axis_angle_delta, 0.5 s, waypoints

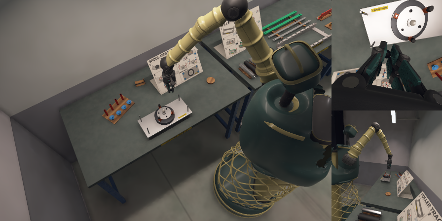R 690 -153 1108, -1 0 -100, 91 40 0, 11. Base. Camera 274 723 2289, 27 -49 -83, -93 -34 -11

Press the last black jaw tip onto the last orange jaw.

position: -3.8 11.3 -8.8; rotation: -0.16 -0.29 -0.95 3.4; gripper: 0.0
base: 0.0 0.0 0.0
